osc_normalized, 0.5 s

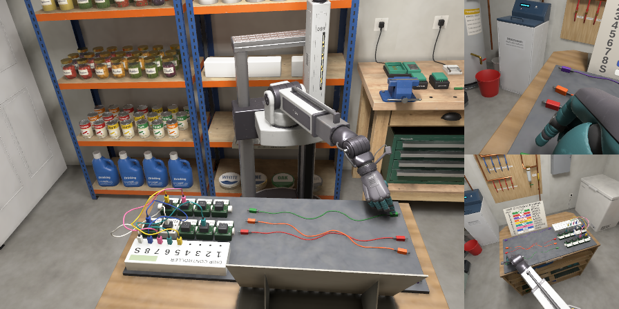R 736 220 49, 11 49 -86, 98 -22 0, 8, tips 15 29 122, 15 66 123, 7 36 87, -8 32 78, -18 32 70. Base. Camera 1678 -335 925, -84 4 -54, 9 99 -7

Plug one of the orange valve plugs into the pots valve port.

[-0.043, -0.565, 0.302, -0.498, 0.129, -0.017, 0.84, 0.000, 0.000, 0.000, 0.000, 0.000, 0.000, 0.000, 0.000, 0.000, 0.000, 0.000, 0.000, 0.000, 0.000, 0.000, 0.000, 0.000, 0.000]
